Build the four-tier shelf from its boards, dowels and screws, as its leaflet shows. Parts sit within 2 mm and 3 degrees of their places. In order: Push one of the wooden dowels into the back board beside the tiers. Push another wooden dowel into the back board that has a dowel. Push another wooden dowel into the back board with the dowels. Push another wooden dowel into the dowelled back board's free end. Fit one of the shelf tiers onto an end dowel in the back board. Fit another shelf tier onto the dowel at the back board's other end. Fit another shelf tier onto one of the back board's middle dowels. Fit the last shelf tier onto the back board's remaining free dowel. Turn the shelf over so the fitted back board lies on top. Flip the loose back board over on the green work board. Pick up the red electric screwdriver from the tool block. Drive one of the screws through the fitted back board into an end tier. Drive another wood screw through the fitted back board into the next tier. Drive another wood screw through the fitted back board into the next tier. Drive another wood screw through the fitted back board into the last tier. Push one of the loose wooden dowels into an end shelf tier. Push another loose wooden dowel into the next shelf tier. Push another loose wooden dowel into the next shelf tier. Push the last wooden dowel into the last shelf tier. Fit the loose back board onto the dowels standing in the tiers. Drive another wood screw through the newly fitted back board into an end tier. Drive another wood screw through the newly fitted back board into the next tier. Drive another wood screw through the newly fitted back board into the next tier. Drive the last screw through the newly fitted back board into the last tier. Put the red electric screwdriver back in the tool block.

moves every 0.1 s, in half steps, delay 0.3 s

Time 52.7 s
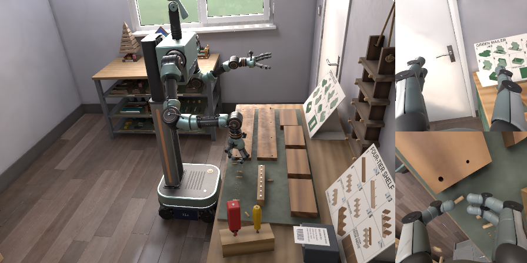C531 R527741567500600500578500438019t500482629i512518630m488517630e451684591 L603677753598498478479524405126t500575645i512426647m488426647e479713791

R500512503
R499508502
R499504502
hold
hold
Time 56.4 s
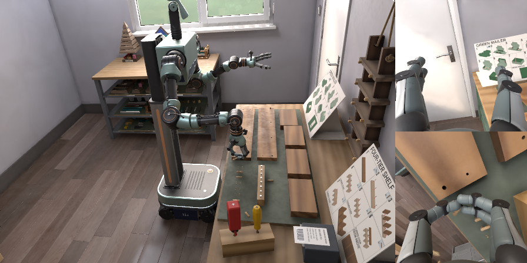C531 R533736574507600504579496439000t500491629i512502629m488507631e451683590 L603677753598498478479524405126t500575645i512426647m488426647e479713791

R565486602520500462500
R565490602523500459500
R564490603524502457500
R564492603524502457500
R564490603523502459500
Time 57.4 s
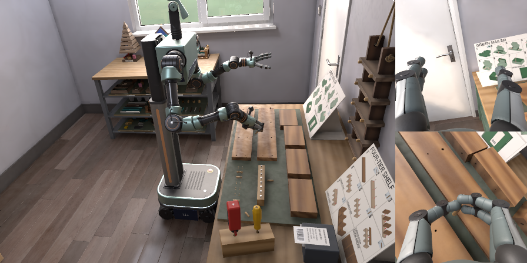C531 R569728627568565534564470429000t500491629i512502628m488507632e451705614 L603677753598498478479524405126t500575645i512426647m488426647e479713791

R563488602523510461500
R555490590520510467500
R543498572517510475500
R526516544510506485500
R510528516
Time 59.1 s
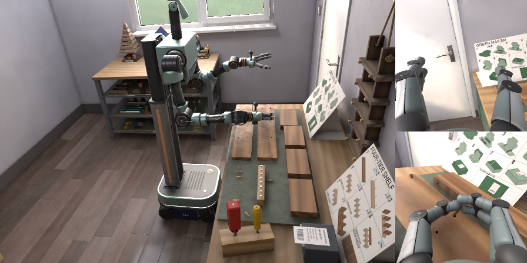C531 R589729658590525537543466416000t500491629i512502628m488507632e459715652 L603677754598498478479524405126t500575645i512426647m488426647e479713791

Rt500505497i500498499m500497500
hold
hold
Ri500497499
Rt500505497
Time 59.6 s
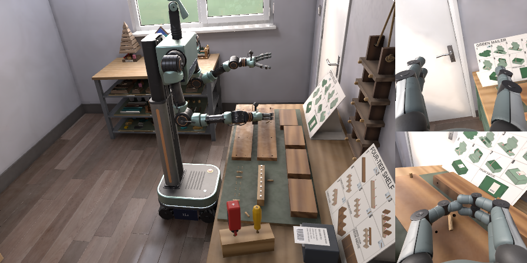C531 R589729658590525537543466416000t500494628i512502628m488501629e459715652 L603677754598498478479524405126t500575645i512426647m488426647e479713791

R497496500
R497488500t500501498i500501500m500501500
R497478500t500494500i500509501m500509501
R497474500t500488501i500515502m500515502
R498476499t500489502i500514502m500514502
R498486499t500493501m500509501
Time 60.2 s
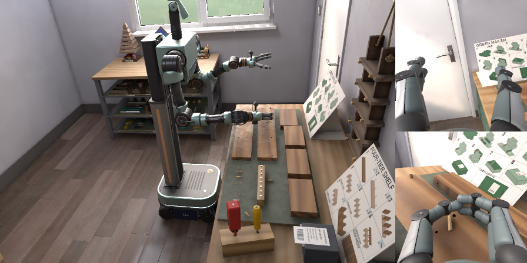C531 R589728658590525537543466416000t500493628i512503629m488502629e459715652 L603677754598498478479524405126t500575645i512426647m488426647e479713791

Rt500497500
Ri500501500
hold
B500500501
B494500509
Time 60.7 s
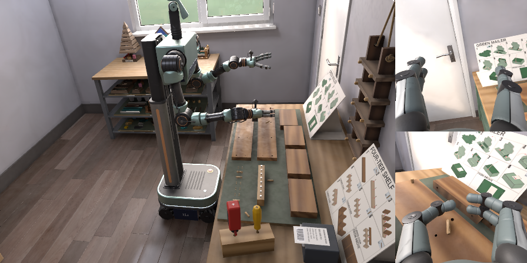C531 R589724658590525537543466416019t500482629i512517631m488517631e459715652 L603677754598498478479524405126t500575645i512426647m488426647e479713791

B484501525
B471502544
B462502557
B457502563
B459502561
R503500497 B466502553
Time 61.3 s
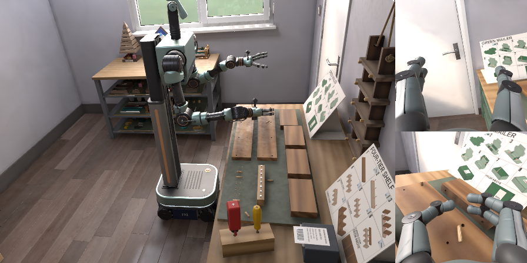C531 R587725672586525544550467420019t500481629i512517631m488518631e456715656 L593677768599499486487524404126t500575645i512426647m488426647e461713797

B476502538
B489501518
hold
hold
hold
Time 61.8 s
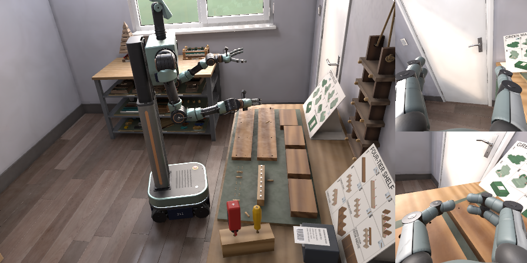C531 R574724702577524559564466431019t500481629i512517631m488518631e451715662 L562677798600498504505524403126t500575645i512426647m488426647e433713801

hold
hold
hold
hold
hold
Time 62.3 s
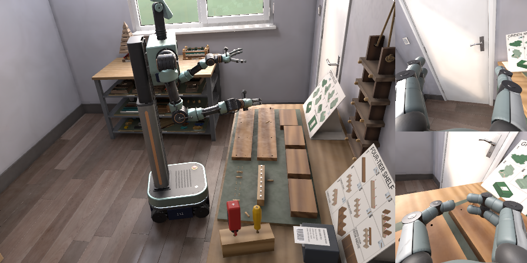C531 R575724702577525559564467431019t500481629i512517631m488518631e451715661 L564677798600498504505524403126t500575645i512426647m488426647e434713801

hold
hold
R502498486491496508500t500502499i500499499m500499499
R506500468481492516500t500504499i500497499m500497499
R513500451472490526500t500502500i500499500m500499500
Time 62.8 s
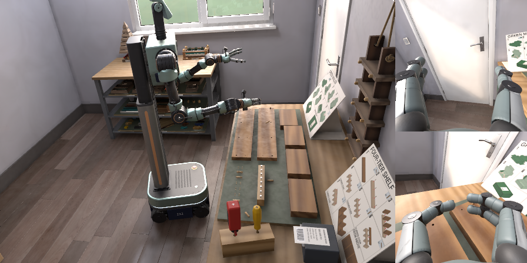C531 R575725702577525559564466431019t500481629i512517631m488518631e451715661 L564677798600498504505524403126t500575645i512426647m488426647e434713801

R517504441466490534500t500503499i500498499m500497499
R519500435459490538500t500505498i500496498m500496498
R518500436456490541500t500499501i500500501m500500501
R518498433455492543500i500501501m500501501
R518500433455492543500
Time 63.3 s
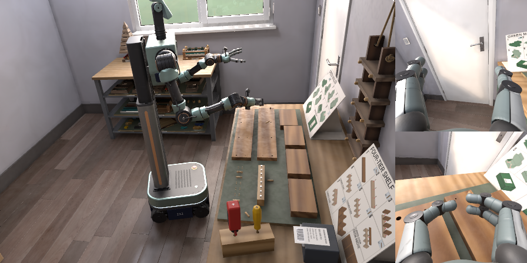C531 R578726691565551556575467443013t500485628i512515630m488515630e464712651 L563677798600498504505524403126t500575645i512426647m488426647e434713801

R518498433455492543500
R518496436455492546500
R515496437456492544500
R514496438456492541500
R513502445460494537500
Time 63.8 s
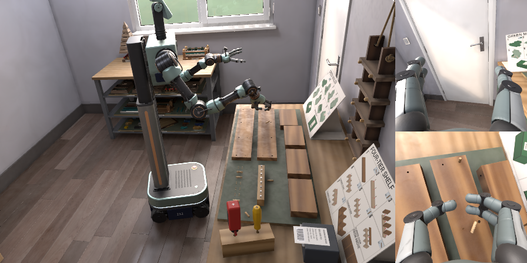C531 R582727673535588532589480460014t500484629i512515630m488515630e490700652 L563677798600498504505524403126t500575645i512426647m488426647e434713801

R510508455468496531500
R504522474481498518500
R498530490491498508500
R497522497
hold
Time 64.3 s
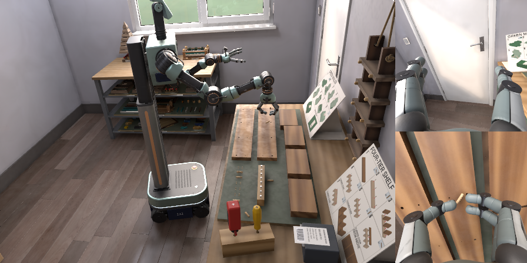C531 R585729659501600502595499469015t500484629i512515630m488515630e506685658 L563677798600498504505524403126t500575645i512426647m488426647e434713801

hold
hold
hold
hold
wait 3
R499506502
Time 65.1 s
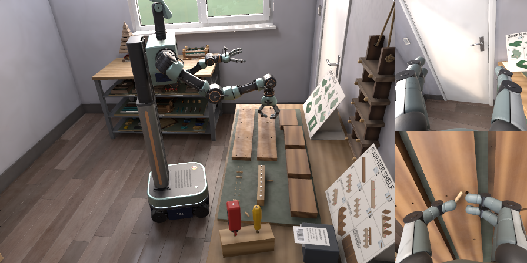C531 R585733658500600500595500469015t500484629i512515630m488515630e506685658 L563677798600498504505524403126t500575645i512426647m488426647e434713801

R499512504
R499518507501502498500
R499518507
R499520507500502500500
R500518506
R499516504
R499512502
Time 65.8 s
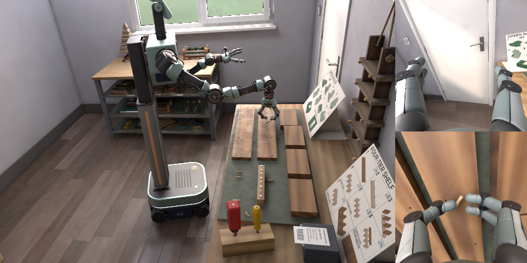C531 R585737660500600500595500468015t500484629i512515630m488515630e506685659 L563677798600498504505524403126t500575645i512426647m488426647e434713801

R497510500
R497506500
hold
hold
hold
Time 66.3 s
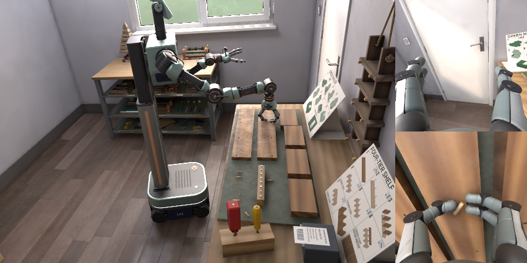C531 R586741660500600500595500468014t500484629i512515630m488515630e506685660 L563677798600498504505524403126t500575645i512426647m488426647e434713801

Rt500505500i500495500m500495500
hold
Rt500505500m500495500
Rt500503500i500495500m500495500
Rt500503500
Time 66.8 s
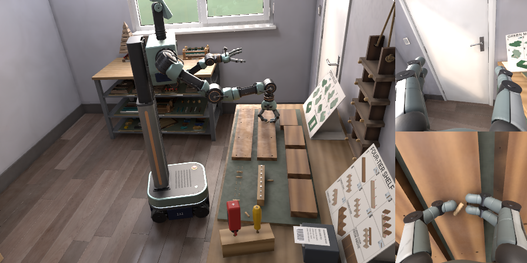C531 R586741660500600500595500468010t500486629i512513630m488513630e506685660 L563677798600498504505524403126t500575645i512426647m488426647e434713801

Rt500503500i500496500m500496500
Rt500498500i500496500m500500501
Rt500500499i500499499m500499499
Rt500501499m500498499
Rt500503499i500500499
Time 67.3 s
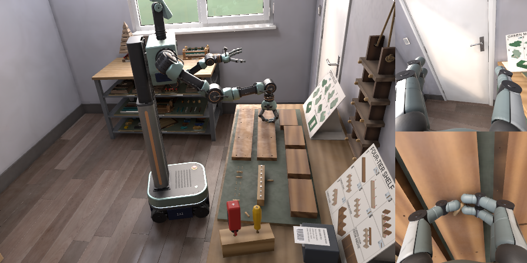C531 R586741660500600500595500468000t500491629i512507630m488508630e506685660 L563677798600498504505524403126t500575645i512426647m488426647e434713801

hold
Rt500503499i500499500m500498500
Rm500497499
Rt500502499
hold
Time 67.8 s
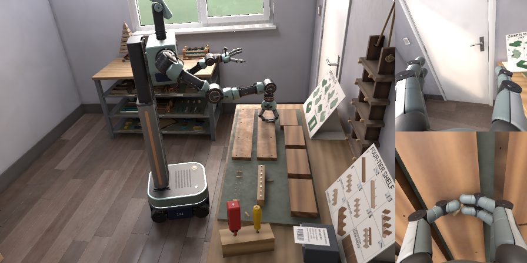C531 R586741660500600500595500468000t500491629i512506629m488508630e506685660 L563677798600498504505524403126t500575645i512426647m488426647e434713801

hold
R498484499501502498500
R498460499
R501448498503510487500
R504456498508520470500
R504474495513530458500
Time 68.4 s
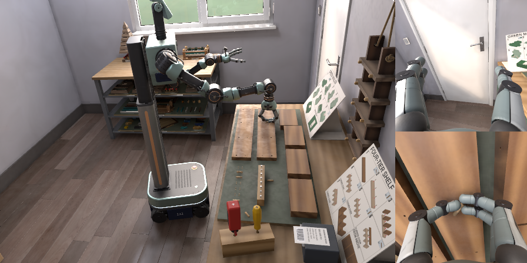C531 R586739660500600500594500467000t500491629i512505629m488508630e506686659 L563677798600498504505524403126t500575645i512426647m488426647e434713801

R504484495515532452500
R504490498515534449500
R504492498516534448500
R503492497518534449500
R500492497518534449500
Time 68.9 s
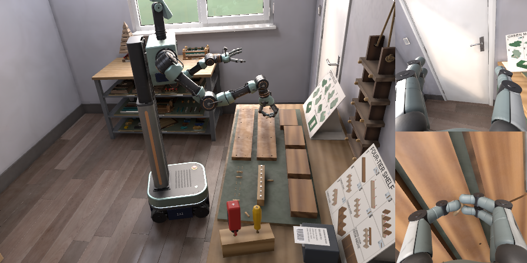C531 R588731660532595505581476447000t500491629i512505629m488508630e491700654 L563677798600498504505524403126t500575645i512426647m488426647e434713801

R500490497516534448500
R498490499516532448500
R498492499519530448500
R500492494520532446500
R500492494518528452500
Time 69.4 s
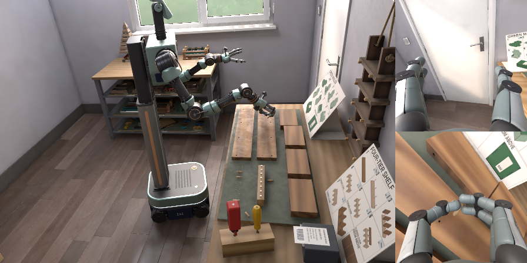C531 R590728659572570501544456422000t500491629i512505629m488507630e470711653 L563677798600498504505524403126t500575645i512426647m488426647e434713801

R498496496517524456500
R498508499512514471500
R497528500506506484500
R499526502502502494500
R497514500
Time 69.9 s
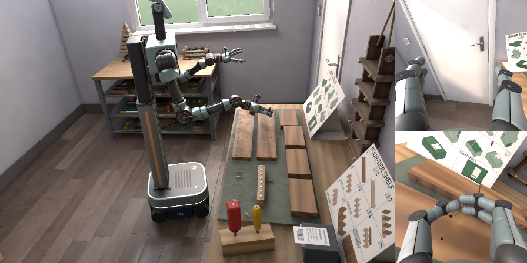C531 R590727658593536489505459409000t500491629i512505629m488507630e457714658 L563677798600498504505524403126t500575645i512426647m488426647e434713801

hold
hold
hold
hold
hold
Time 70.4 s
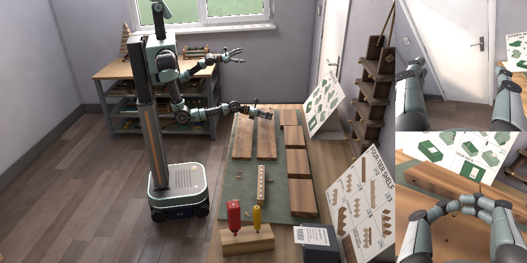C531 R590731658594532489502460408000t500491629i512505629m488507630e456715659 L563677798600498504505524403126t500575645i512426647m488426647e434713801

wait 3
R501504498
R503508497
R503510497498500499500
R503508497
R501506498
R501504498
R501504498
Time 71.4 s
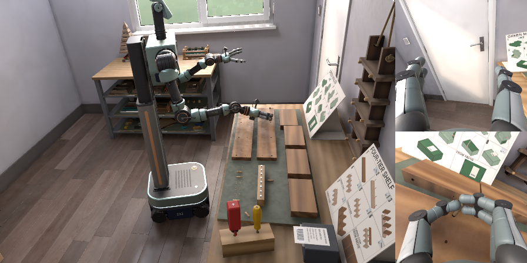C531 R591733657594532488502460408000t500491629i512505629m488507630e456714659 L563677798600498504505524403126t500575645i512426647m488426647e434713801

R501504498
hold
R496502502
hold
R493502502
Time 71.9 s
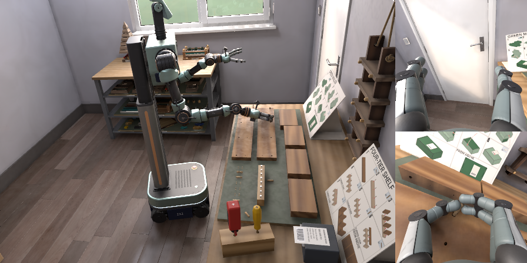C531 R592734657594532488502460409000t500491629i512505629m488507630e457714659 L563677798600498504505524403126t500575645i512426647m488426647e434713801

R493500502
R493500502
hold
hold
Rt500503499i500499500m500496498
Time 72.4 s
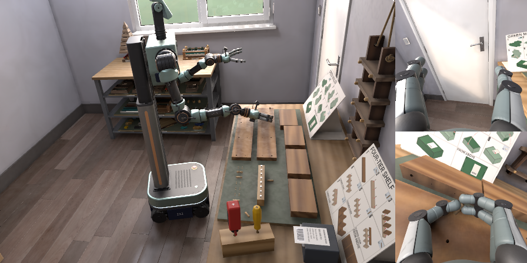C531 R591735658594531488502460408000t500491629i512505629m488508630e456715659 L563677798600498504505524403126t500575645i512426647m488426647e434713801

Rm500495498
Rt500504498i500498499
R497498500t500502499i500499500m500497499
Rt500500499i500501500m500500499
Rt500498500i500503501m500502500
